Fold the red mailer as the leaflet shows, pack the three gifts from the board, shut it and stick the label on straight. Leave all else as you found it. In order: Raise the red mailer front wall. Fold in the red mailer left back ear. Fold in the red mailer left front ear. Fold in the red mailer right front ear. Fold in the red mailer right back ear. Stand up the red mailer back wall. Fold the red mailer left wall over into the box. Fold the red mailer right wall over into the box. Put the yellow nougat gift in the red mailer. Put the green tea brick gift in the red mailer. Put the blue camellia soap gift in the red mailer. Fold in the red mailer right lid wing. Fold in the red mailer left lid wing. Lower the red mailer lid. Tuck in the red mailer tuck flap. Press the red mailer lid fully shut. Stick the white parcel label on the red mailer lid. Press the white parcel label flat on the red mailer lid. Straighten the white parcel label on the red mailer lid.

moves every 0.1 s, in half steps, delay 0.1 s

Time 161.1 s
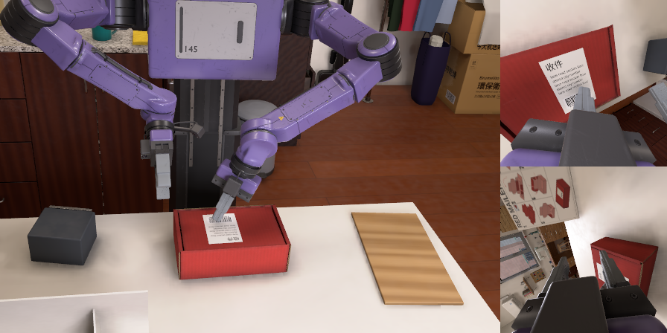C531 R465677514515558420490582557060e393592543 L495696521463593492410467529000e581607560

L497510503
L500488503
L503470503500500500509
L521446497e526474514
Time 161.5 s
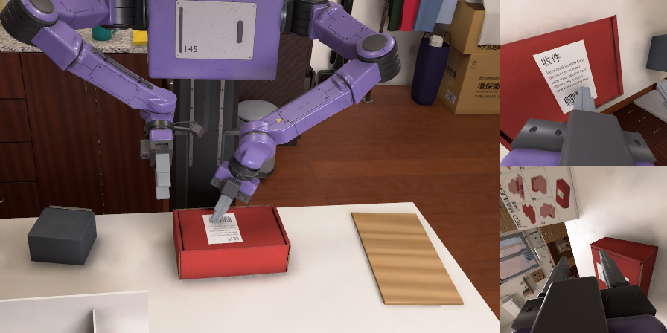C531 R465677514515558420490582557060e393592543 L494699522463593492410467529000e580607560

L543434488500500500513e544472524
Re500500500 L570440476e555478536
L589454470500502500513e556484540
L599464466e558490545
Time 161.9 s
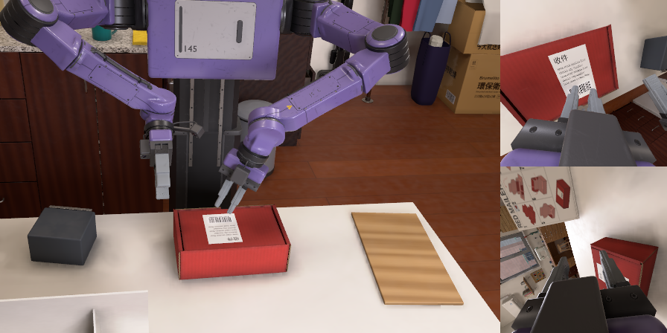C531 R465677514515558420490582557060e393592543 L500689521463593492410467529021e587603563

L602466466500500500513e552490545
L602466466e551496546
L602466466501500499513
L602468466
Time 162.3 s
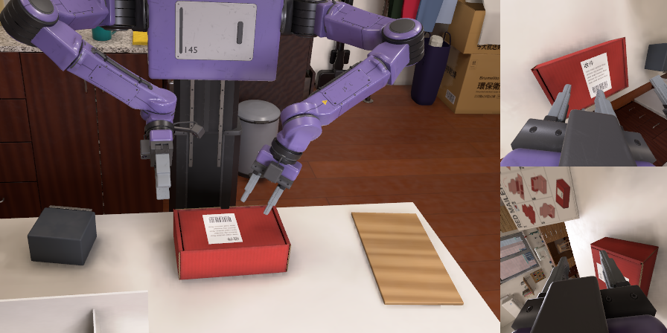C531 R465677514515558420490582557060e393592543 L518682515463593492410467529047e597601572

L596470469
L566478477
L533488489
L506498497500500500500
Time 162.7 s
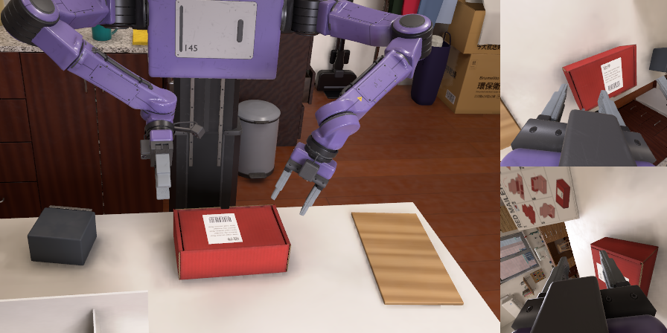C531 R465677514515558420490582557060e394592543 L535677509463593492410467529060e602600578

hold
hold
hold
hold
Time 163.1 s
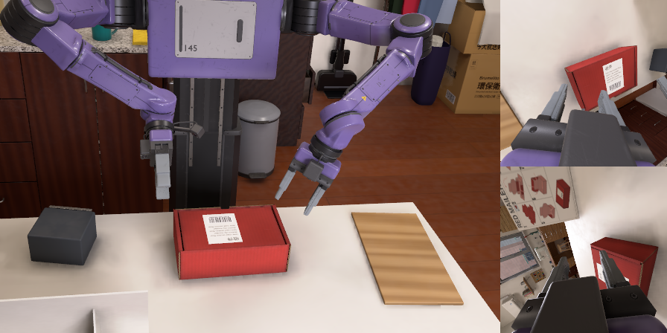C531 R465677514515558420490582557060e394592543 L535677509463593492410467529060e602600578

hold
hold
hold
hold
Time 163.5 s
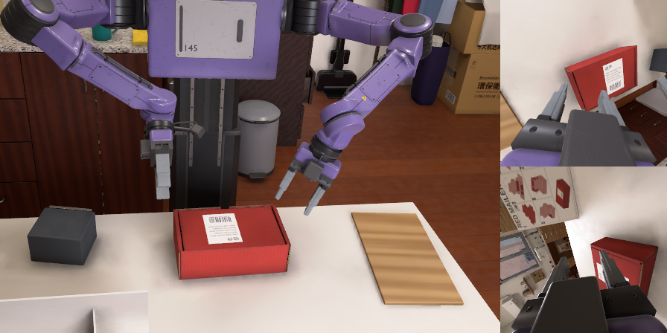C531 R465677514515558420490582557060e394592543 L535677509463593492410467529060e602600578

hold
hold
hold
hold
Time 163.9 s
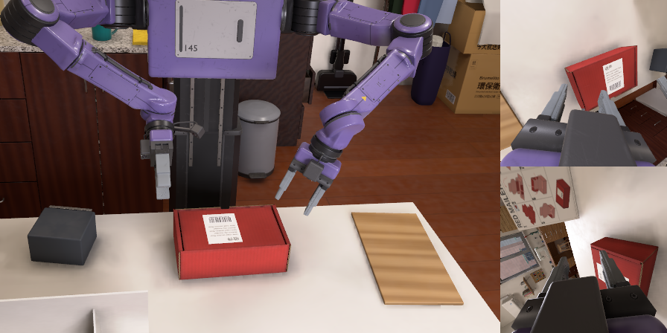C531 R465677514515558420490582557060e394592543 L535677509463593492410467529060e602600578

done
